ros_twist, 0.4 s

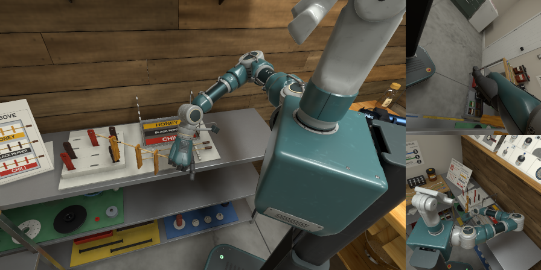R 374 -92 111, 22 4 -98, -35 94 -4, 0, tips 54 100 78, 23 47 56, 5 45 53, -12 42 47, -29 43 47. Base. Camera 146 370 760, 23 -71 -67, -93 -37 7

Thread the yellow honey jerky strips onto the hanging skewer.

twist: {linear: {x: -0.051, y: -0.230, z: 0.026}, angular: {x: -0.17, y: 0.01, z: 0.47}}
gripper: {position: 0.000}
thumb: {thumb_x: 0.000, thumb_y: 0.000, thumb_z: 0.000}
index: {index_x: 0.000, index_y: 0.000, index_z: 0.000}
middle: {middle_x: 0.000, middle_y: 0.000, middle_z: 0.000}
ring: {ring_x: 0.000, ring_y: 0.000, ring_z: 0.000}
little: {little_x: 0.000, little_y: 0.000, little_z: 0.000}
cmd_vel: {linear: {x: 0.000, y: 0.000}, angular: {z: 0.000}}
